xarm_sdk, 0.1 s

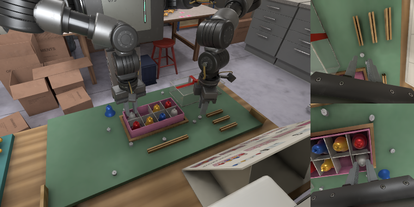R 476 -112 76, -1 0 -100, 11 -99 0, 20. L 566 151 75, 0 0 -100, 92 -40 0, 26. Base. Camera 963 -211 540, -70 29 -66, 38 93 0
right.set_servo_cartesian([475.8, -111.5, 76.5, 179.9, 0.4, 6.5])
right.set_gripper_position(152)
left.set_servo_cartesian([565.8, 151.4, 74.7, -179.8, -0.2, 66.5])
left.set_gripper_position(204)
base.move(0.0, 0.0, 0.0)

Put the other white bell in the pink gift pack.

right.set_servo_cartesian([475.7, -111.5, 78.1, 179.9, 0.3, 6.5])
left.set_servo_cartesian([565.8, 151.4, 74.4, -179.8, -0.2, 66.5])
base.move(-0.1, 0.0, 0.0)
